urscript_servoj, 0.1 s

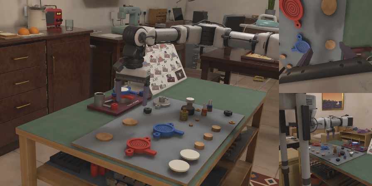R joints 13 90 -88 89 -90 92 -24, 723 289 116, 0 0 -100, 99 16 0, 89. Torso joints 604. Base. Camera 153 1233 497, 47 -83 -31, -86 -51 6
servoj([0.2333, 1.5783, -1.5413, 1.5484, -1.5650, 1.6040, -0.4141])
rq_move(49)
set_torso([0.604])
set_base([0.000, 0.000, 0.0000])

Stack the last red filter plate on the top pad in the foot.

servoj([0.1244, 1.5643, -1.5632, 1.5826, -1.5793, 1.5830, -0.3159])
